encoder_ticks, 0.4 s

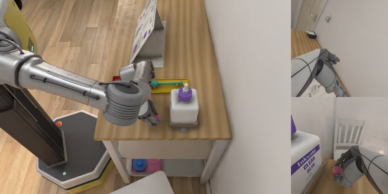R joints 66 52 -94 102 -129 100 12, 525 -334 48, 41 -16 -90, -35 -94 1, 21, tips 15 31 134, 27 68 135, 7 68 135, -11 47 60. L joints 40 60 -10 128 -132 72 -56, 609 174 449, 51 -79 -34, -78 -59 19, 104, tips 9 10 133, 25 -112 135, 7 -113 135, -11 -113 131. Torso joints 761. Base. Camera 379 -828 927, 13 57 -81, 95 -32 -8
2795,2640,975,3214,576,3188,2182,21,15,31,134,27,68,135,7,68,135,-11,47,60,2499,2733,1935,3504,549,2872,1414,104,9,10,133,25,-112,135,7,-113,135,-11,-113,131,761,0,0,2048

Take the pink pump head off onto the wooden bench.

2769,2621,967,3184,556,3165,2189,24,15,30,134,27,69,135,7,70,135,-11,47,60,2498,2733,1935,3504,549,2872,1414,104,9,10,133,25,-112,135,7,-113,135,-11,-113,131,761,0,0,2048
